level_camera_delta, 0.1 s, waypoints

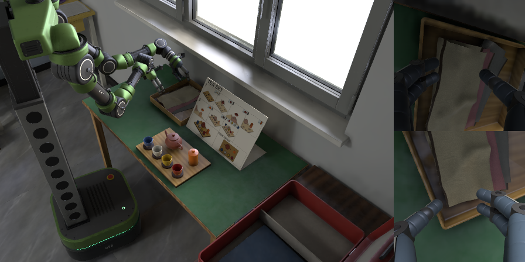R -218 1247 1667, 39 92 -5, 42 -23 -88, 48, tips 0 -33 146, 12 32 147, -12 32 147. L -74 1243 1774, 42 90 -11, 65 -38 -66, 57, tips 0 38 145, 12 -36 146, -12 -36 146. Base. Camera 1338, 0 69 73, 100 0 0

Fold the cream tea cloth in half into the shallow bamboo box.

R489486493500500500509t500495500i500505500m500505500 L485480495500500500505t500503500i500497500m500497500 B500500500
